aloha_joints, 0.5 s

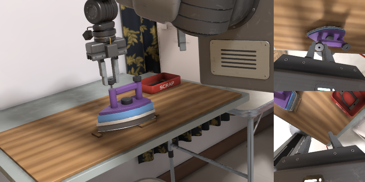R joints 120 33 -113 130 -70 16 148, 420 -220 992, 0 0 -100, 60 -80 0, 60. L joints 108 9 -109 101 -71 15 159, 497 69 945, 0 0 -100, -37 -93 0, 26. Torso joints 701. Base. Camera -222 796 1237, 62 -72 -31, -78 -62 -10
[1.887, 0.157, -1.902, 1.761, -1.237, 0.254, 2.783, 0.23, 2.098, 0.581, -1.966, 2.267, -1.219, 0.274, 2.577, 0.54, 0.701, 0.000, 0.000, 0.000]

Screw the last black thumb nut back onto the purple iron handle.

[1.873, 0.157, -1.907, 1.762, -1.232, 0.238, 2.784, 0.00, 2.098, 0.581, -1.966, 2.268, -1.219, 0.274, 2.578, 0.54, 0.701, 0.000, 0.000, 0.000]
